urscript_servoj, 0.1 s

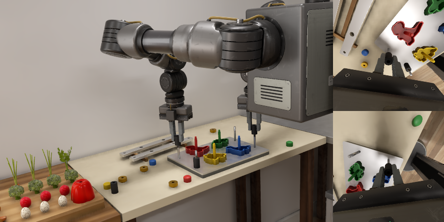R joints 101 8 -118 126 -62 -6 84, 371 -92 937, 0 0 -100, -87 -50 0, 21. L joints 97 25 -113 110 -69 -1 -67, 479 184 937, 0 0 -100, -86 -50 0, 20. Torso joints 791. Base. Camera -558 850 1347, 83 -50 -24, -53 -84 -8
servoj([1.7609, 0.1369, -2.0553, 2.1944, -1.0857, -0.0977, 1.4623]) # right
rq_move(207) # right
servoj([1.6916, 0.4431, -1.9732, 1.9171, -1.2021, -0.0175, -1.1658]) # left
rq_move(210) # left
set_torso([0.791])
set_base([0.000, 0.000, 0.0000])

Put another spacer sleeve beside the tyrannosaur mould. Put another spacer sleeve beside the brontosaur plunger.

servoj([1.7419, 0.1343, -2.0647, 2.1839, -1.0838, -0.1150, 1.4537]) # right
rq_move(226) # right
servoj([1.6753, 0.4409, -1.9785, 1.9085, -1.1948, -0.0326, -1.1721]) # left
rq_move(223) # left
set_base([0.000, 0.000, 0.0001])
